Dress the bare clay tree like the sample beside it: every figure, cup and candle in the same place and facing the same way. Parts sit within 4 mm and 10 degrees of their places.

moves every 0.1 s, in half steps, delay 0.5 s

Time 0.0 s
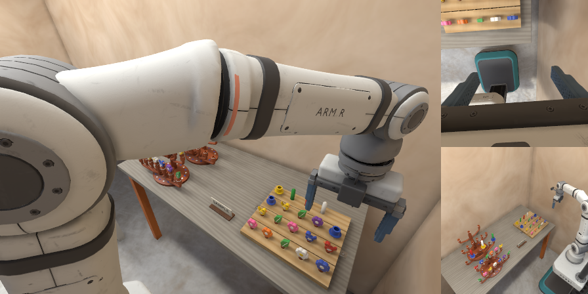C532 R554587313499600500578501438110e469513278

hold
R500496500
R500486500e500488500
R500474500e500472500
R500462500e500460500
R500454500e500458500
R500448500e499458499
R500452500e499458499
R500456500e500458500
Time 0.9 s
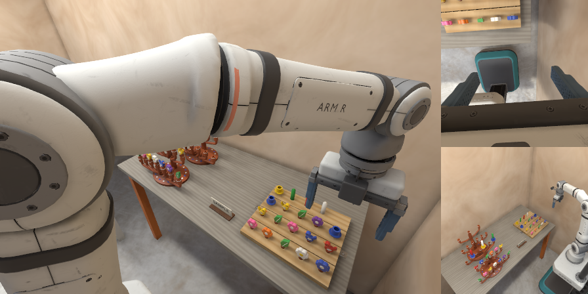C532 R554585313499600500578501438110e469513278

R500458500e500458500
R500458500e500458500
R500458500e500458500
R500460500e500458500
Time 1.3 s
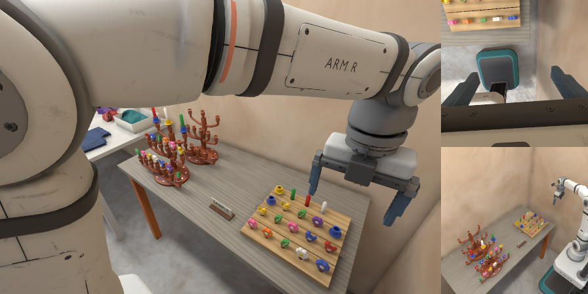C532 R554575313499600500578501438110e468504278

R500460500e500458500
R500458500e500458500
R500458500e500458500
R500458500e500458500
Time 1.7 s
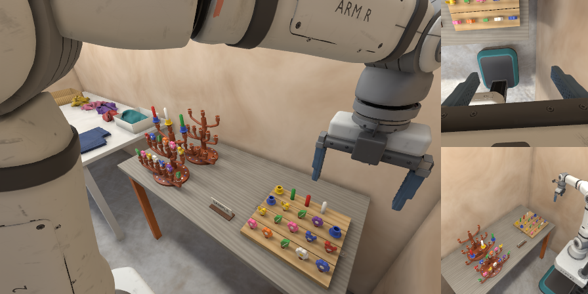C532 R554565313499600500578501438110e468494278

R500458500e500458500
R500464500e500458500
R500476500e501464501
R500490500e500480500
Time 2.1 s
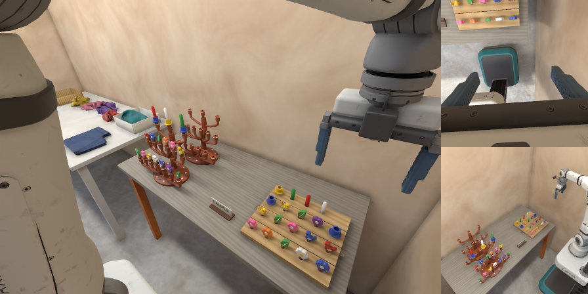C532 R554556313499600500578501438110e468485278

hold
hold
hold
hold
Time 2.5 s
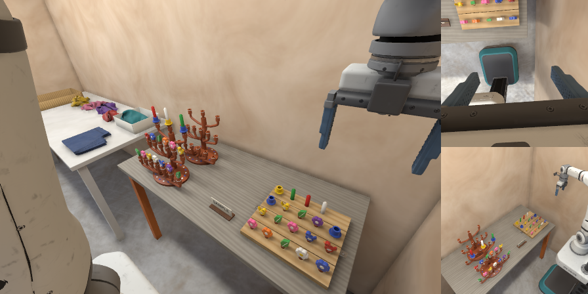C532 R554548313499600500578501438110e468476278

hold
B500500503
B500500509
B500500519
B500500531
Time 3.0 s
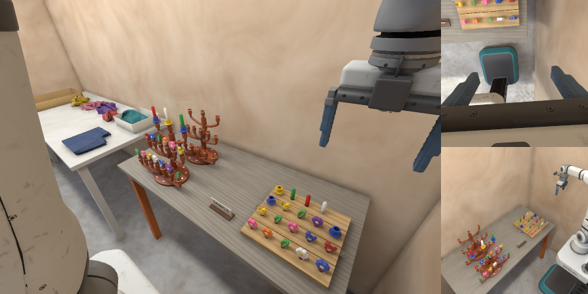C532 R554547313499600500578501438110e469473278

B500500542
R498500501 B500501552
R498500501 B500501562
B500501571
R500500503 B500501580
B501502589
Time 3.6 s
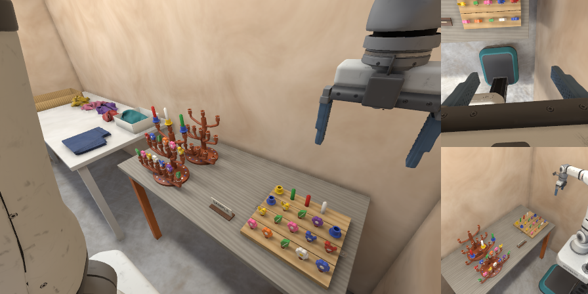C532 R553547316499600500580501440110e468473279

R498498501 B501503597
B500503603
R499500498 B500504609
B502507611
